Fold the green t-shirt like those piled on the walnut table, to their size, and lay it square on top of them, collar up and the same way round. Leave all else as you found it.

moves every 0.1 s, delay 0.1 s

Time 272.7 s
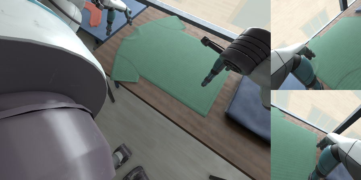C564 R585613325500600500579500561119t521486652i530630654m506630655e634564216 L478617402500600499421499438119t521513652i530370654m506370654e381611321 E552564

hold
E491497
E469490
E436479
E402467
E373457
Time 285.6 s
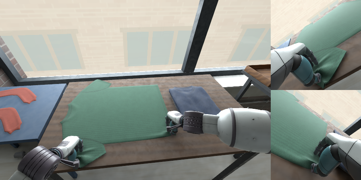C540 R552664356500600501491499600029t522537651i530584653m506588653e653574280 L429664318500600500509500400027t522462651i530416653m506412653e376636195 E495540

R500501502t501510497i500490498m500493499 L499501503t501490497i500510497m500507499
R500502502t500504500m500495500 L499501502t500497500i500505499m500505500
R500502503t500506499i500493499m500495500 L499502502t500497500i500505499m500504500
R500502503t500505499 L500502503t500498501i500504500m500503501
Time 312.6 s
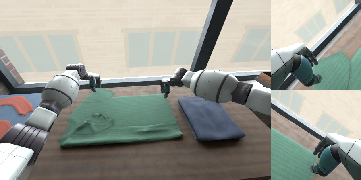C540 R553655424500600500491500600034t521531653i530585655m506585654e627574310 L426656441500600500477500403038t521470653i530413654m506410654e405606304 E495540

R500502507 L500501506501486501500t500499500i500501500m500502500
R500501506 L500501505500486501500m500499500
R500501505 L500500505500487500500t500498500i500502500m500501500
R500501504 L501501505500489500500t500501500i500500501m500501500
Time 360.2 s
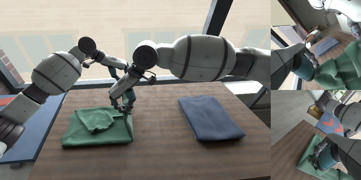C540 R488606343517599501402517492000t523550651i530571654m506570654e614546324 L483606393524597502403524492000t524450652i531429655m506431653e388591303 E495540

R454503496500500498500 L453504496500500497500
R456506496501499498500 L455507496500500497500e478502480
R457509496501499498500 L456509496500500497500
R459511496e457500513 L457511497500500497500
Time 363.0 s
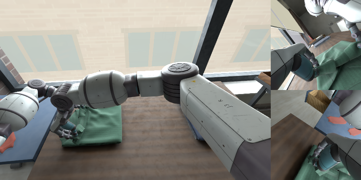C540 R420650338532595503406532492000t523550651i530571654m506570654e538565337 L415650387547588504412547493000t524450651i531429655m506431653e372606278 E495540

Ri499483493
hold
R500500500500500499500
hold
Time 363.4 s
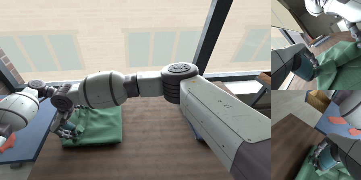C540 R420650337532595503406532492000t523550651i530571654m506570654e538565337 L415650387547588504412547493000t524450651i531429655m506431653e372607278 E495540

hold
hold
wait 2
R501505500 L501505500e499499500
R503510500 L502510500
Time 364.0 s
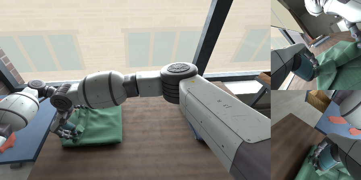C540 R420650338533594503406533492000t523550651i530571654m506570654e537565337 L415650387547588504412547492000t524450651i531429655m506431653e372606278 E495540

R504514500 L503513500500500501500
R504512500 L504512501500500502500
R503510500500500502500e504504499 L504510501500500504500
R502508500500500504500e508505500 L503508500500500506500
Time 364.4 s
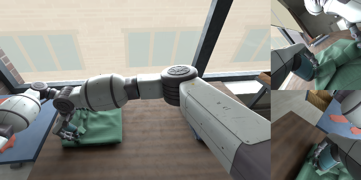C540 R421654337533594503406533492000t523550651i530571654m506570654e538568336 L416655387545589504411546493000t524450651i531429655m506431653e373607278 E495540

R501505500499500506500t501515494i499488495m500496497e512507500 L501504500499500509500t500486494i498514494m500504498
R500504499499500507500t499503499i499496498m500500499 L500502499499500511500t498497499i498506498m500500499
R499500501499500508500t498491502i500505501m500506501 L499498500499500512500t498509502i499496500m500494501
R498499500499500509500t498492502i500502501m500503501 L499498500499500512500t498507502i500498500m500496501
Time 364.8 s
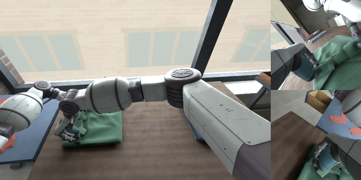C540 R421657338524597502403525492001t523550652i529571654m506571654e544571336 L416657387533594503406533492001t523451652i530429655m506430653e371605278 E495540

R498499499499500509500t499488502i501506501m500506501 L499498500499500512500t498510501i500493500m500493501
R499498500500500508500t500493501i500502500m500501500 L499497500499500512500t499504501i500498500m500499501
R498497500500500509500t500492500i500504500m500504500 L499496500499500512500t500504500i500496500m500496500
R498498500499500509500t500500499i500500499m501500500 L498496500499500512500t500501500i500499500m500499500
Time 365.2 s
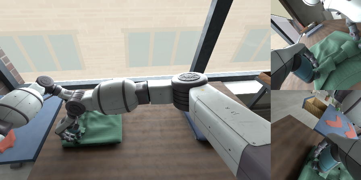C540 R420656337514599501401514492017t521539654i530576655m506576655e549574336 L415657387518598501402518492016t521460653i530424655m506424654e369602279 E495540

R499498500499500509500t500499500i500503500m500504500 L499497500499500511500t500504500i500495500m500496500
R500498500499500508500t500501500i500502500m500502500 L499497500499500510500t500501500i500499500m500499500
R499498500t500497500i500505500m500505500 Lt500504500i500496500m500496500
Rt500494500i500507500m500507500 L499498500500500502500t500506500i500494500m500494500
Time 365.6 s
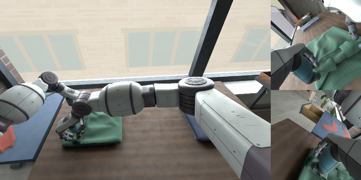C540 R419655337502600500400502492021t521537653i530578655m506579654e555579335 L414656387502600500400502492021t521463653i530421655m506421655e368599280 E495540

Rt500490500i500510500m500510500 Lt500509500i500491500m500491500
Rt500491500i500509500m500509500 Lt500509500i500491500m500491500
Li500494500
Rm500502500
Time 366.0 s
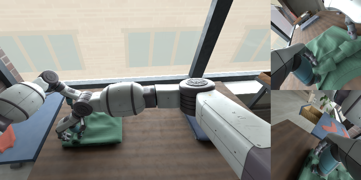C540 R419655337501600500400501492039t521528653i530588655m506588654e555579335 L413655387500600500400500492038t521471653i530413655m506413655e368598280 E495540

hold
hold
hold
R504500503500500503500 L504500499500500503500
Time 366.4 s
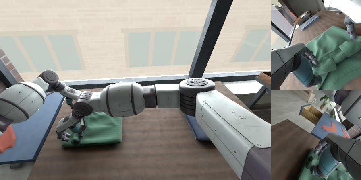C540 R419655337501600500400501492044t521526653i530590654m506590654e555579335 L413655387500600500400500492043t521474653i530410655m506410655e368598280 E495540

R508500506500500506500 L509501497500500505500e498495501
R511501507500500507500 L513501496499500507500e498495502
R509501507499499508500 L512501496499500507500
R508504506499500507500e518510496 L510502496499500507500
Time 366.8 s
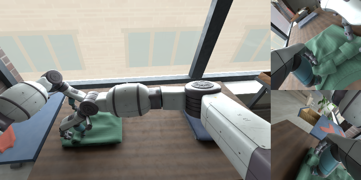C540 R421655340492600499401492491044t521526653i530590654m506590654e562583333 L417656386492600499401491492043t521474653i530410655m506410655e367597281 E495540

R506504507500500507500e516508495 L507503496500500507500
R504505505500500506500 L506505497500500506500
R503509503499500505500 L504509496499500504500
R497508501 L498507497499500502500
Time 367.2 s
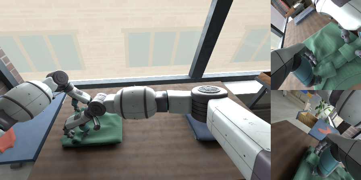C540 R423657342484599499402484491044t521526653i530590654m506590654e567585332 L419657385484599499402484492043t521474653i530410655m506410655e367596282 E495540

R491503501 L491503499
R486500499 L487500500
R487501498 L486501498
R487501498 L487500498
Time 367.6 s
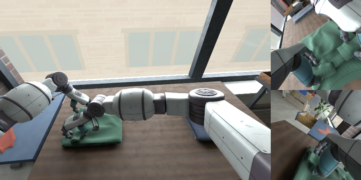C540 R420659342483598498402482492044t521526653i530590654m506590654e565588331 L416659384483598498402482492043t521474653i530410655m506410655e367597281 E495540

R487500499 L487500499
R487500499 L487500499
R486500499t501500500e487498502 L486501499
R486501499 L486501499
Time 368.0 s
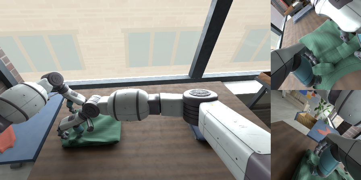C540 R414659341483598498402483492044t521525653i530590654m506590654e560589331 L410659383483598499402483492043t521474653i530410655m506410655e365596279 E495540

R486500499 L487500499
R487500499 L487500499
R489500499t500501500 L488500499
R493501499
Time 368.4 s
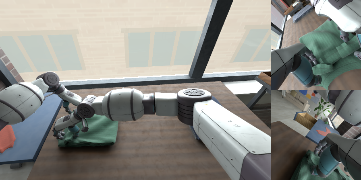C540 R409659341483598498402483492045t521525653i530590654m506590654e554588331 L405659383483598498402483492044t521474653i530410655m506410655e364595278 E495540

L497500500
hold
hold
Rt500502499
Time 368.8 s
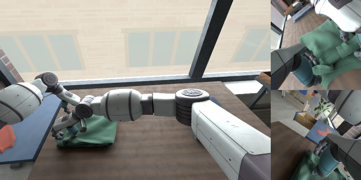C540 R407659341483598498402483492045t521525653i530590654m506590654e553589331 L404659383483598499402483492044t521474653i530410655m506410655e363595277 E495540

R500499500 L500499500
R500495500500500499500 L500496500
R500491500501501498500 L501492501
R500488500501502497500 L501490501
R501488500500502497500t500498501i500502500m500502500 L501490500500500499500
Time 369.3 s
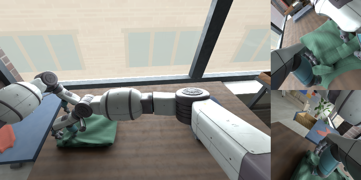C540 R408656340484599499402484492043t522527653i530590654m506590654e552586332 L404657383483598499402483492043t521474653i530410655m506410655e363594278 E495540

R502488500500503497500t500497501 L501491499
R503490500500503497500i500502500m500502500 L501491500500500499500
R503492501500504498500t500497500i500503500m500502500e501488504 L501492500500500499500
R504494501500505498500t500499500i500501500m500501500e502490503 L501492500500500498500
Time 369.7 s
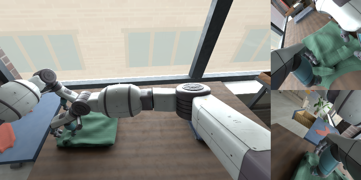C540 R409652341488599500401488496047t521524653i530592654m506592655e553583333 L404653383484599499402484492043t521474653i530410655m506410655e363593278 E495540

R506495501500506498500t500496500i500503500m500503500 L501494500500500498500t501501500i500499500m500499500
R509496502500507497500t500499500i500501500m500501500 L500496500500500498500
R512497504500509497500t500496500i500504500m500504500 L499497500500500497500t500502500i500498500m500498500
R513497505500511498500t500499500i500501500m500501500 L499497500500500496500t500501500i500499500m500499500
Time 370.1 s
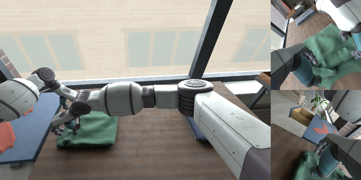C540 R411650342491600501400491504053t521522653i530595654m506595655e554580334 L405651383486599499401486492045t521474653i530409655m506409655e362593278 E495540

R516497507500513498500t500496500i500504500m500504500 L499498499501500496500t500502500i500498500m500499500
R518497508500514498500t500499500i500501500m500501500 L499498499501500495500i500499500
R520497509500515497500t500496500i500504500m500504500 L499498499500500494500t500502500i500498500m500498500
R522498510499517497500t500499500i500501500m500501500e516501499 L499498499500500494500i500499500m500499500
